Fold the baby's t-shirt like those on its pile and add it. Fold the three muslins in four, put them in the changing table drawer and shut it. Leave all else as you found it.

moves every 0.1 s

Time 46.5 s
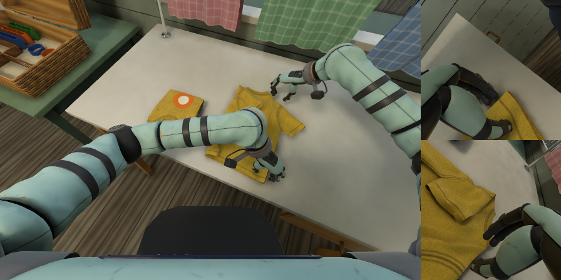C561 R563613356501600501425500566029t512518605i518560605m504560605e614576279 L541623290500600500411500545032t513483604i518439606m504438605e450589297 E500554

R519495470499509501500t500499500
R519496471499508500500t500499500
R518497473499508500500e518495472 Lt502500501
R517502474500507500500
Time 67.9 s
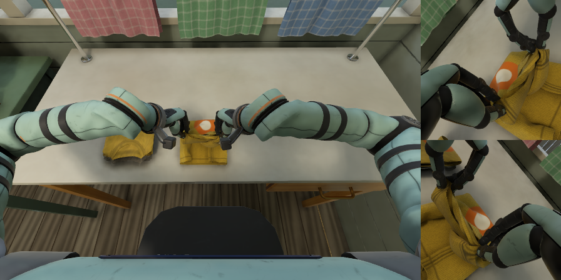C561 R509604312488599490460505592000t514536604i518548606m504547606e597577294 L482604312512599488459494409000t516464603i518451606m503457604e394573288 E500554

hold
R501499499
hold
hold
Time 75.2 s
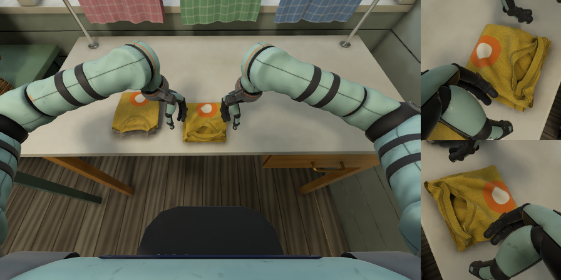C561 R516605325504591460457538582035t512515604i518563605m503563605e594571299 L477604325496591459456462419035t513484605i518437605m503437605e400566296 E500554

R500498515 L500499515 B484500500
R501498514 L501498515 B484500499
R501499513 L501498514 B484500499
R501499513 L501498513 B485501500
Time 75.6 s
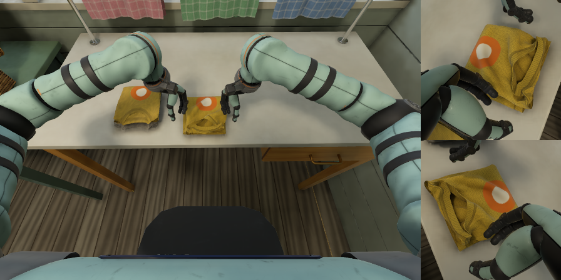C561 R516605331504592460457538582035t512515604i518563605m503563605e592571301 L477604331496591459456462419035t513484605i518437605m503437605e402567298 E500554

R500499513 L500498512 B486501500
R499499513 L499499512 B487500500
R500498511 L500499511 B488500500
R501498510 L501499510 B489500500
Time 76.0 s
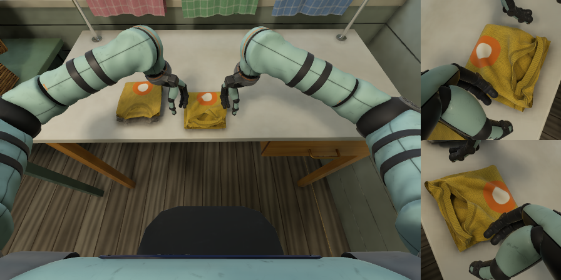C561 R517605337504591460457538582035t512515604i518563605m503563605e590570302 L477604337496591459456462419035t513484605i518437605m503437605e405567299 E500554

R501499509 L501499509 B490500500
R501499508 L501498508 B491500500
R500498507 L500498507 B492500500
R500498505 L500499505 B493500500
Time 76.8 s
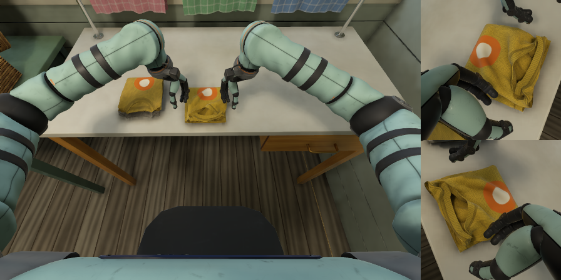C561 R517605342504592460457538582035t512515604i518563605m503563605e587571302 L477604342496591460456462418035t513484605i518437605m503437605e408566300 E500554

hold
hold
hold
R500498498501498500500 L502498501502502500500t500501500i500499500m500499500
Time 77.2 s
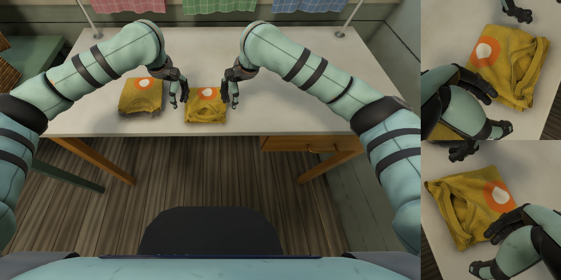C561 R517605342503592460457537582035t512515604i518563605m503563605e587571302 L477604342496591460456462418035t513484605i518437605m503437605e407566300 E500554

R499498498502496500500 L504497505503505499500t500503500i500498500m500497500
R498498499504493500500 L505497508504508498500i500498500
R498498499505491501500t501501500m500499500 L507497511506510498500i500498500
R497498498505490501500 L508497512507511497500t500503500i500497500m500498500
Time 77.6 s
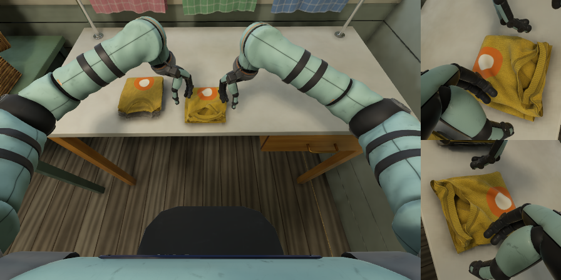C561 R516605342507594465449533579035t512516604i518563605m503563605e587572301 L479604346494594466447468422039t513487605i518435605m503434605e410568301 E500554

R496498497505489501500m500501500 L508497512507512497500m500498500
R496498497505489501500i500499500m500499500 L508497511507512497500t500503500i500497500m500497500
R495498498505489502500i499500500m500501500 L508497511507512497500
R494498498504489502500t500505500i500497500m500499500 L508498511506512497500t500503500i500497500m500497500
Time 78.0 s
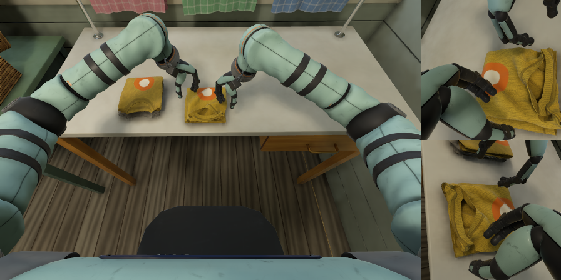C561 R514605342510596475434525571034t513516604i517563605m503563605e587574300 L483603353493597478430480432046t512490605i518431605m503431605e413570301 E500554

R494498497504488502500t500501500i500499500m500499500 L508498510506512498500i500498500
R494498497505488502500t500504500i500497500 L508498509505512498500t500503500i500497500m500497500
R494498498505489502500t500499500i500499500m500499500 L508498509505512497500
R494498498504489502500 L508498508505512497500t500503500i500497500m500497500
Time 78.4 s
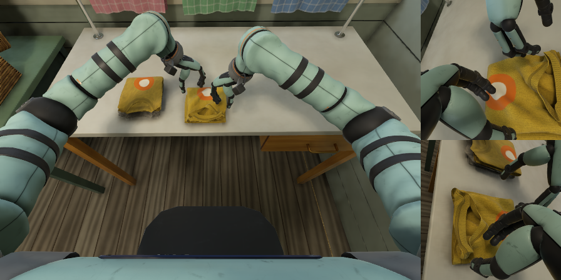C561 R511604342511598484422519559029t513519605i518560605m503562605e586576300 L487603358494599487418487445052t512493605i518428605m503428605e418572303 E500554

R493498497503488503500t500499500m500499500 L508498507504512498500
R493499497503488503500 L507498507504512498500t500503500i500498500m500497500
R493500498504487503500t500501500m500498500 L508499507504513497500t501503500i500498500
R491501500504486504500t500504499i500498500m500499500e491510498 L508502506503514497500t501503500i500497500m500497500
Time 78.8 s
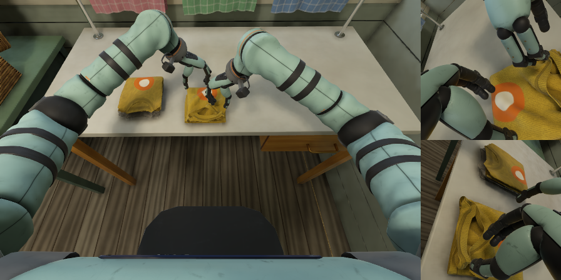C561 R508605342509599491411512543029t513519605i518560605m503560605e585579299 L490603362495600493408493462058t513496605i518425605m503425605e423573304 E500554

R489502501503485505500t500501500i500499500m500499500e488511498 L508504506503515497500t500503500
R487504502503484505500t500504500i500497500e486509499 L508506506503516498500i500498500m500498500
R486505503504483504500t500500501i500499500m500498500e485508500 L508508505503516498500t500503500i500498500m500498500
R486507503504485504500t500503500i500497500m500499500 L507510504503514497500t500502500
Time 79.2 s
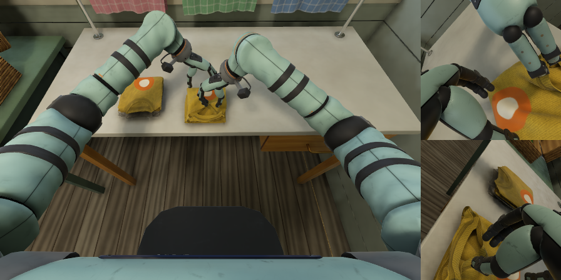C561 R503607343504600497403505523024t513521605i518558605m503559605e579583299 L494607365498600497402497482063t513498605i518423605m503423605e430573305 E500554

R487508504503487504500t500499500i500501500m500499500 L506512504503512498500i500498500m500498500
R489509503502490502500i500501500 L505512503502509499500
R491511502501494501500i500501500 L504513501501506499500
R494514502501497501500 L503515499
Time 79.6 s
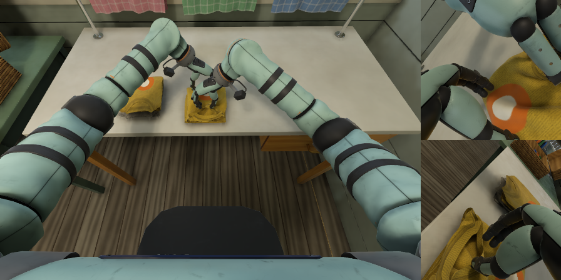C561 R497613345500600500400500508025t513521605i518558605m503558605e573585299 L496614367500600500400500497066t513500605i518421605m503421605e436574306 E500554

R495516502 L502517498
R497514501 L501515498
R498511500 L500511499
R500506499 L500505499
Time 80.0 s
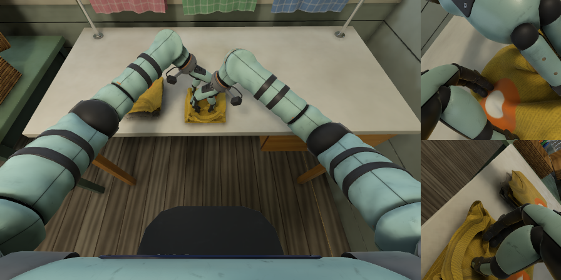C561 R496619346500600500400500507025t513521605i518558605m503558605e571588297 L497620367500600500400500497066t513500605i518421605m503421605e438577305 E500554

R500501499
Li499500500
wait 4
R500498500
Lm501500500
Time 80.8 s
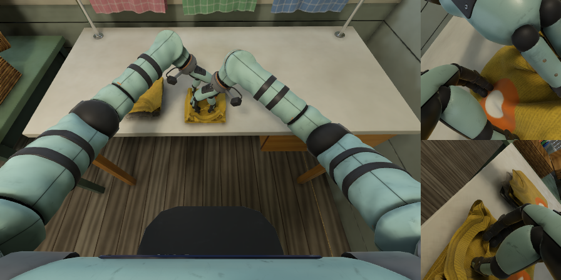C561 R496619346500600500400500507025t513521605i518558605m503558605e571588297 L497620367500600500400500497066t513500605i517421605m503421605e438577305 E500554

Li500501500
hold
Lm500500499
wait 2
Lt500501499
Lm500500501
hold
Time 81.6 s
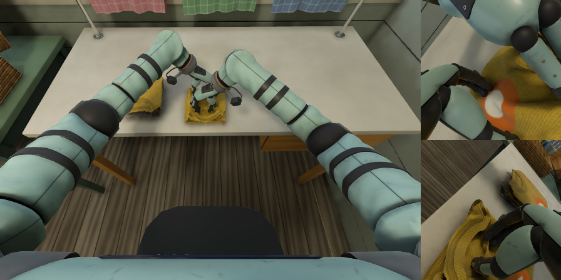C561 R496619346500600500400500507025t513521605i518558605m503558605e571588297 L497620367500600500400500497066t513500604i517422605m504421604e438577305 E500554

Li501500500
Lt500500501m499500500
R500498497 L500500498
R500498495 L500502498
R501499492 L500503499t500499500
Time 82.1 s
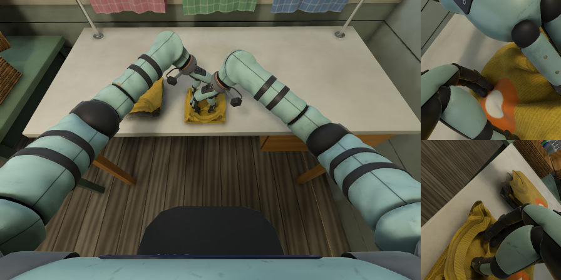C561 R496619345500600500400500507025t513521605i518558605m503558605e571588297 L497621367500600500400500497066t513501605i518422605m503422605e438577305 E500554

R501499489
R501499487
R500499486 Li499499500
R500499486
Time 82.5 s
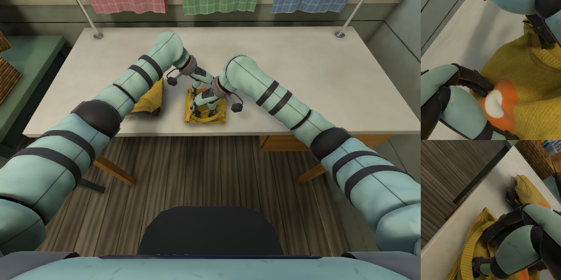C561 R496619341500600501400500507025t513521605i518558605m503558605e574590295 L497621367501600500400501497066t513500604i518422605m503422605e439577305 E500554

R500500486
R500500485
R500499485
R500499485
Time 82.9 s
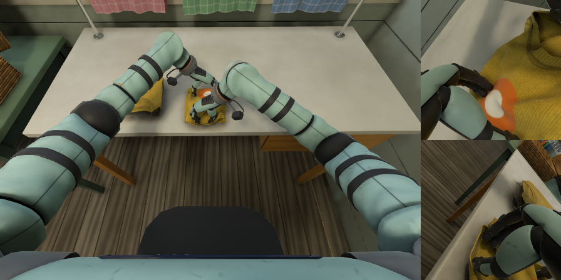C561 R496619334500600501400500507025t513521605i518558605m503558605e576592293 L497621367501600500400501497066t513500604i517421605m503421605e439577305 E500554

R500500486
R501500487
R502498489500501500500 Lt501499500
R503496490500502500500 Lm501499500
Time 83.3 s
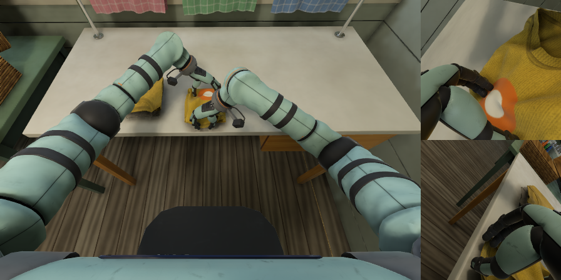C561 R496620329500600501400500508025t513521605i518558605m503558605e579593291 L497621367501600500400501497066t513500604i517421605m503421605e439577305 E500554

R504494490499503500500e505503495 Li500500501m501499501
R506492491499504500500
R508490492500506500500 Lt500499500i500501500
R509489493500507500500
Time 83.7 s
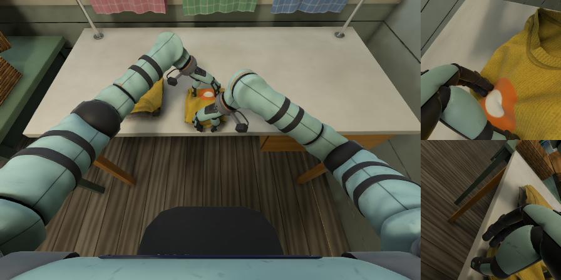C561 R499617325500600500401500515025t513521605i518558605m503558605e583594289 L497621367501600500400501497066t513500604i518421606m504421606e439577305 E500554

R509488495500506500500
R509489496500506500500
R507490497500505500500 Lt500499501m499500500
R504493498500503500500
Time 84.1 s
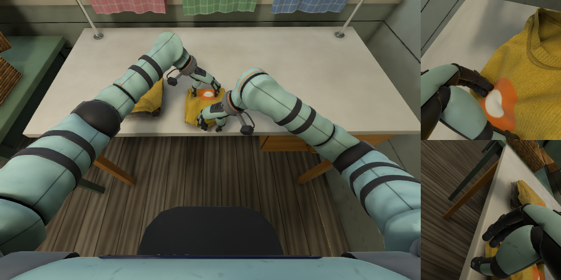C561 R503613324500600500403500524025t513521605i518558605m503558605e587593289 L497621367501600500400501497066t513500604i518421605m504421606e439577305 E500554

hold
hold
Lt500498500i500502500m500501500
Lt500493501i500505501m500502500
Lt500488501i500508501m500504500
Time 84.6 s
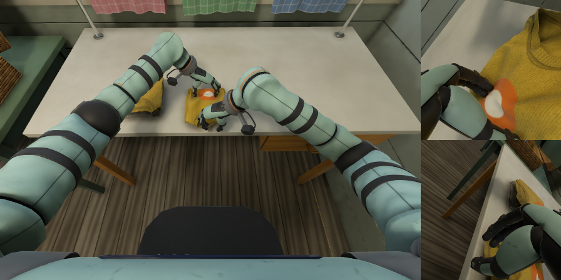C561 R503612324500600500403500524025t513521605i518558605m503558605e587592289 L497621367501600500400501497064t513499605i518423606m503422605e439577305 E500554

Lt500489500
Lt500493500i500505500
Lt500498500
Lm500502500
Lt500502500i500501500m500501500
Lt500503499i500500499
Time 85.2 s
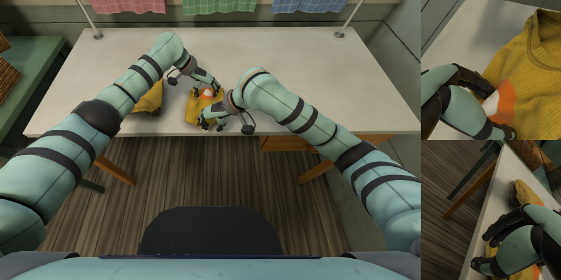C561 R503612324500600500403500524025t513521605i518558605m503558605e587592289 L497621367501600500400501497052t513492606i517427606m503426605e439577305 E500554

Lt500503499
hold
R501498499 L499501498i500501500m500502500
R503498499501502501500 L499501497i500502500
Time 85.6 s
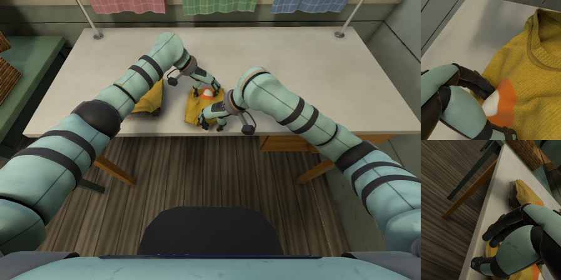C561 R503612323500600500403500524025t513521605i518558605m503558605e587592289 L497621367501600500400501497054t512494605i517427605m503426605e439577305 E500554

R506498500501503502500t500499500i500501500m500501500 L498501495
R509498500502503504500 L498500493
R511498499502504505500t500498500i500502500m500502500 L499500491t501500500
R512497499503505505500 L499501490
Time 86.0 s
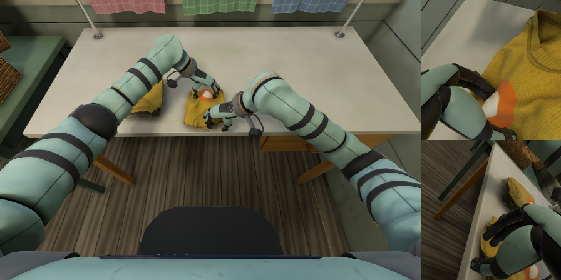C561 R507611324493600504405493531028t513519605i518559605m503560605e591594284 L497621364500600500400500497054t512495605i517428605m503428605e437579304 E500554

R513497499503505506500t500498500i500502500m500502500 L499501490
R513497499503505506500 L499500491
R513498500503505505500t500498500i500502500e509510482 L499500491
R513498500503505505500i500501500m500501500 L499501490
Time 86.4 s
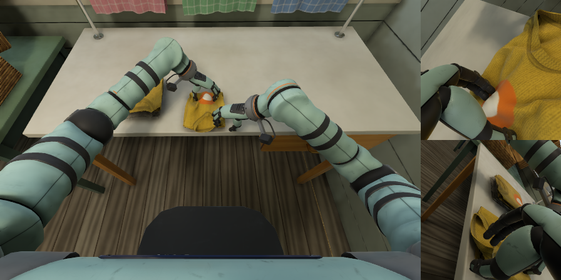C561 R512611324486599508408484536031t513518605i518561605m503561605e597598276 L497621361500600501400500497054t512495605i517428605m503428605e433581302 E500554

R512497499503505506500t500498500i500502500m500502500 L499501490
R513497499503505506500i500501500 L499500490
R513497499503505505500t500498500i500502500m500502500 L500500490
R513498500503506505500i500501500 L500501490
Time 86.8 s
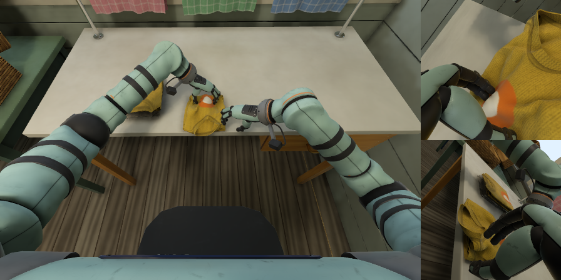C561 R518610324478597514413474543034t513516605i518563605m503563605e601601268 L497621358500600500400500497054t512495605i517428605m503428605e431583301 E500554

R513498500503505506500t500498500i500502500m500502500 L499501491
R513498500503505506500i500501500m500501500 L499500491
R513498499503505506500t500498500i500502500m500501500 L499500490
R512497499503505505500m500501500 L499501490
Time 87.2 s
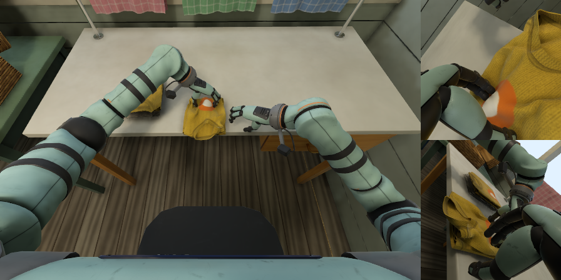C561 R524609325470593521420464548038t512514604i518565605m503565605e604604259 L497621354500600500400500497054t512495605i517428605m503428605e428584299 E500554

R512497499503506505500t500498500i500502500m500502500 L499501491
R513498499503506506500 L499500491
R513498499503505506500t500498500m500502500e500507480 L499500490
R512498500503504505500i500501500e499506482 L499501491
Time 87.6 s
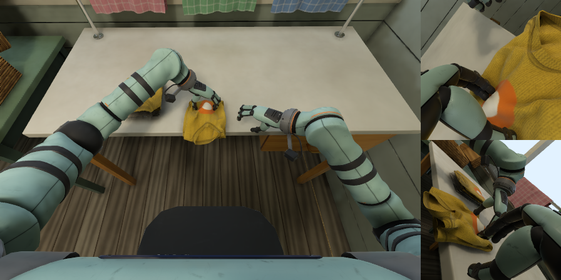C561 R530608325464589528428455553042t512512605i518566605m503567605e605606250 L497621350500600500400500497054t512495605i517428605m503428605e426586298 E500554

R510498500503504504500i500501500 L499501492
R508498499502504503500 L499500493
R505498499501503503500 L499501495
hold
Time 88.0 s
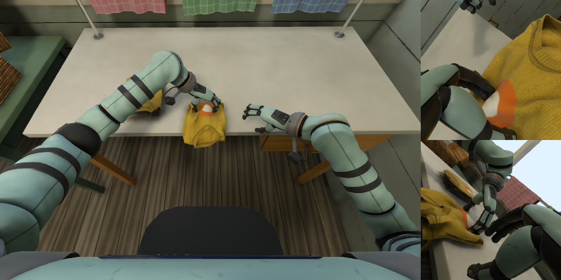C561 R533608325461587532433450555043t512512605i518567605m503567605e605607244 L497621348500600500400500497054t512495605i517428605m503428605e424587297 E500554

hold
hold
R500499499
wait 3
R499499498502500501500t501498500i500502500m500502500 L499493498500500500500
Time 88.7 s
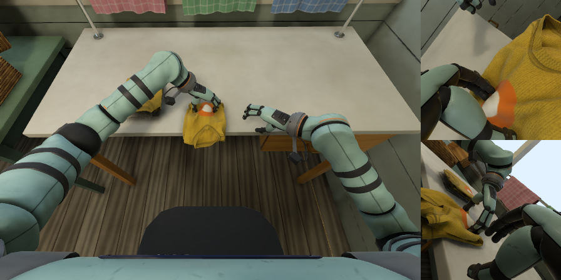C561 R533608325461587532433450555043t512512604i518567605m503567605e605607244 L497621348500600500400500497054t512495605i517428605m503428605e424587297 E500554

R498501496503501503500t501497500i500503500 L498486498500499498500t501500500i500499500m500499500
R498502494504501505500t500495500i500505500m500504500 L496480497500497497500t500506500i500493500m500493500
R498502493506501507500t500498500i500502500m500502500 L494477496500497495500t500502500i500497500m500497500
R498503493506501507500t500495500i500505500m500505500 L490479494501496493500t500507500i500493500m500493500
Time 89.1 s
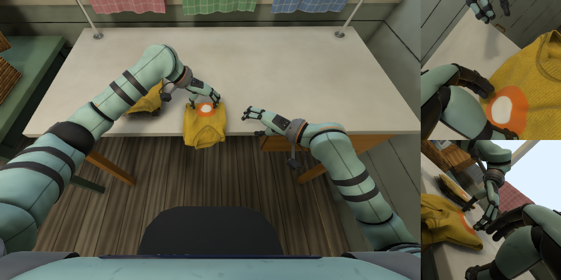C561 R533609324457582536437443553050t513508605i518571605m503570605e603609237 L496615347504600500400504494060t512497605i517424605m503425605e421585297 E500554

R498504493506501507500t500497500i500502500m500503500 L486483491501494492500t500503500i500497500m500497500
R497504493506501506500t500494500i500505500m500506500 L482486488501492490500t500507500i500492500m500492500
R497504493505501506500t500497500i500502500m500502500 L479488485502492489500t500503500i500497500m500497500
R497504493505501506500t500495500i500505500m500505500 L476489483503492488500t500505500i500495500m500495500e474518469
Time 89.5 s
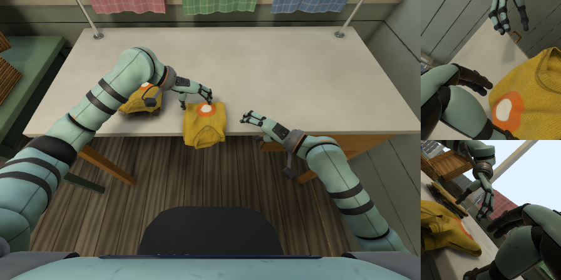C561 R532611321449574544444433548059t513503605i518575605m503575605e601611229 L490608344517598503403517484073t512503605i518417605m503418605e409589289 E500554

R497504494505501506500t500497500i500503500m500503500 L475490481503491488500e475519464
R497503494505501506500t500496500i500505500m500505500 L475492480503491487500t500503500i500497500m500496500
R497503495505501505500i500503500 L476494480503491487500t500502500
R497504495505500505500t500497500i500503500m500503500 L479496481503491487500i500499500
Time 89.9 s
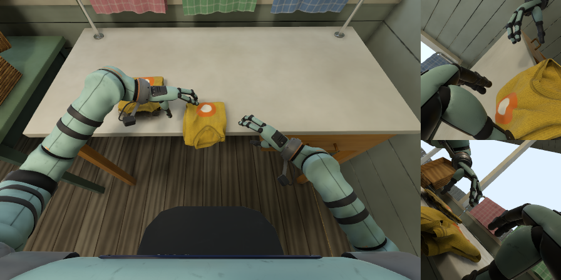C561 R530613319444565550451424544068t513499605i518580605m503580605e600612224 L480604336534593512411536473081t512507604i518413605m503414605e399597272 E500554

R497504495505500505500t500497500i500502500m500503500 L483497482504492487500t500501500m500499500
R497504496505501505500t500497500i500502500 L487499484504493488500m500499500
R497503496505501505500t500497500i500503500m500503500 L491500486504494488500t500501500i500499500m500499500
R497503496505500505500 L494501487505494488500
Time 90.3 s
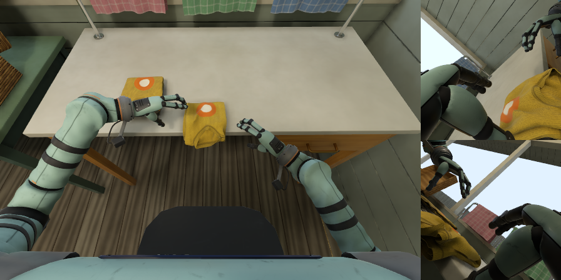C561 R529615318439556556459417537077t512495605i518584605m503584605e593614219 L473603329551583523425556465081t512508604i518413605m503413605e397605254 E500554

R497504496505501505500t500498500i500502500m500502500 L495502487506494489500t501501500m500499500
R497504496505501505500 L495504487506494489500e517518463
R497503496505500505500t500498500i500501500m501502500 L495505487506494489500t500501500i500499500m500499500e521518463
R497503496504500505500 L496506488506494489500
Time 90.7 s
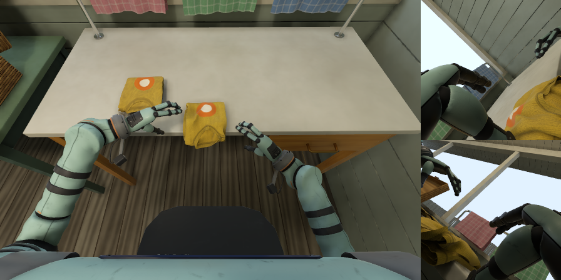C561 R527617317436548560465412532080t512493604i518586605m503585605e582618215 L471605324561572534437570465081t513509604i518412605m503412605e404613238 E500554

R496503496504501505500i500501499m500502500 L497507488507494489500m500499500
R496504497505501505500 L497509488507494489500
R496503497505501505500t500499499i500502499m500502500 L497510488507495489500
R496503496504500505500 L498511489508495489500t500501500
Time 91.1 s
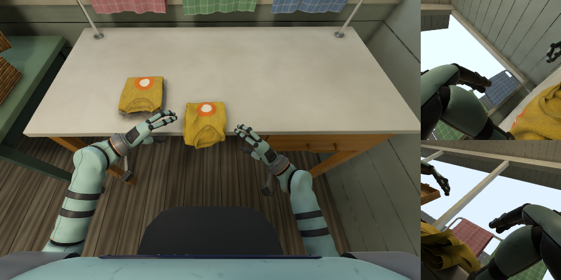C561 R525618316433537564473407525080t512492604i518584606m503588605e572619212 L470608319569555548456584468081t513510603i518412605m503411605e416618223 E500554

R497503497504500505500t500498500 L498512489509494490500
R497503497505501505500m500501500 L499514489509494490500e532503479
R496503497505501504500m500499500 L500515490508495490500e525501484
R495502498504500504500i500505498m500501500 L500515491508495490500e525501489
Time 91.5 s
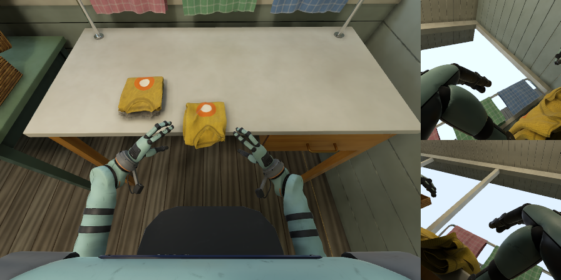C561 R523620315431527567480404519080t512490603i518585606m504589605e565620212 L469614315571536560473593477081t513511603i518412605m503411605e429619214 E500554

R496502499503500504500 L500514492508495491500
R497502499503500503500 L500512494507496493500
L500509496505498496500
R499500499501500501500 L501504497502499498500
